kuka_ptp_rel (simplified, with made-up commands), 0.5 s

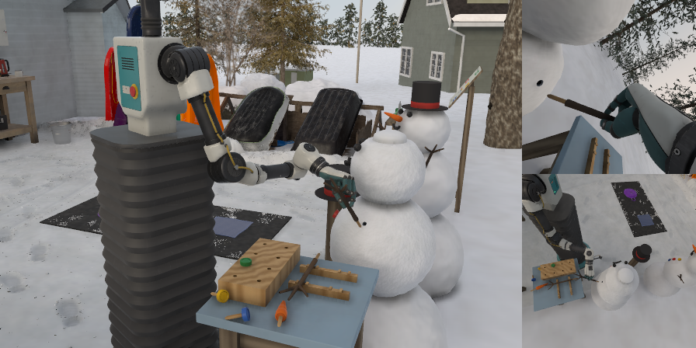R joints 7 15 78 -47 -76 61, 408 -493 899, -19 -48 -85, 51 -79 33, 3, tips 16 33 124, 16 58 125, 7 45 63, -10 43 55, -22 42 51. Torso joints 460. Base. Camera -805 -1447 1451, 63 72 -28, 75 -66 0

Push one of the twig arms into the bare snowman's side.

PTP_REL {A1 -1.42, A2 0.59, A3 1.31, A4 1.63, A5 2.41, A6 5.93}
GRIP(0.0)
